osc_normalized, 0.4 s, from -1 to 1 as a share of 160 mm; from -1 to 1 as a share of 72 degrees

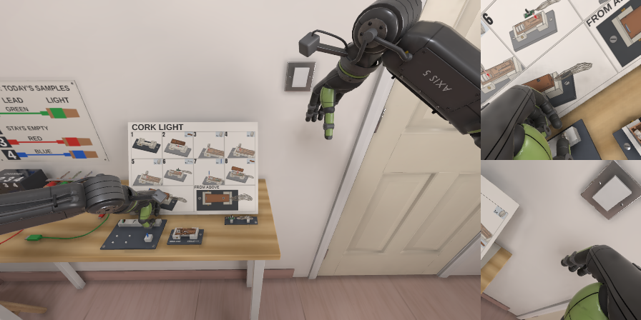R 550 -203 1109, 0 0 -100, 100 0 0, 96, tips 15 -12 123, 21 106 124, 4 106 125, -13 107 122, -28 104 102. L 511 253 821, -1 -1 -100, -100 0 1, 5, tips 17 -32 107, 18 -62 108, 6 -44 74, -10 -40 66, -22 -39 60. Base. Camera 112 -1 1274, 86 -2 -52, -2 -100 0

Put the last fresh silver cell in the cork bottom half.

[0.000, 0.000, 0.000, 0.000, 0.000, 0.000, -1.00, 0.000, 0.000, 0.000, 0.000, 0.000, 0.000, 0.000, 0.000, 0.000, 0.000, 0.000, 0.000, 0.000, 0.000, 0.000, 0.001, 0.000, -0.039, 0.000, 0.000, 0.000, 0.89, 0.000, 0.000, 0.000, 0.000, 0.000, 0.000, 0.000, 0.000, 0.000, 0.000, 0.000, 0.000, 0.000, 0.000, 0.000, 0.000, 0.000, 0.000]
